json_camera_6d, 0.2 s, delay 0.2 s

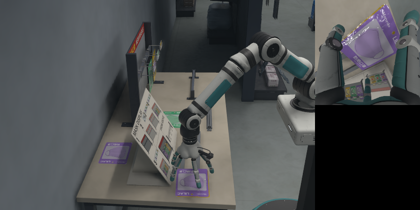R 138 276 1535, 5 88 48, -100 1 9, 158, tips 0 -90 147, 108 -35 133, 53 73 147, -53 73 146, -113 -36 129. Base. Camera 1057, -5 -88 -48
{"arm": {"position": [0.138, 0.276, 1.535], "rotation": [-0.080, 0.482, -0.873, -0.996, 0.006, 0.094], "gripper": 0.158, "thumb": [0.000, -0.090, 0.147], "index": [0.108, -0.035, 0.133], "middle": [0.053, 0.073, 0.147], "ring": [-0.053, 0.073, 0.146], "little": [-0.113, -0.036, 0.129]}, "base": [0.000, 0.000, 0.000]}

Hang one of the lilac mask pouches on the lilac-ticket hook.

{"arm": {"position": [0.139, 0.291, 1.541], "rotation": [-0.088, 0.488, -0.868, -0.995, -0.003, 0.099], "gripper": 0.158, "thumb": [0.000, -0.090, 0.147], "index": [0.112, -0.036, 0.129], "middle": [0.053, 0.073, 0.147], "ring": [-0.052, 0.073, 0.146], "little": [-0.113, -0.036, 0.129]}, "base": [0.000, 0.000, 0.000]}
